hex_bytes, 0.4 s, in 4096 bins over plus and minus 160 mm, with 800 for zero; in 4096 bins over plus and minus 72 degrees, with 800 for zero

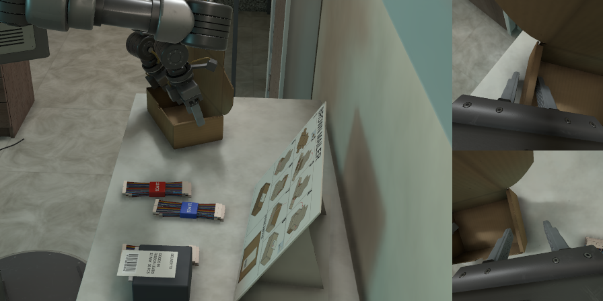R -56 898 1565, 28 95 15, 40 3 -91, 59. L -120 979 1813, 45 87 19, 41 -1 -91, 32. Base. Camera 1010, 2 54 84, 100 -3 0

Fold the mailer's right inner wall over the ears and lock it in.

505B857377EB6F790E66889C7FB6777F87CC817B5B800800800
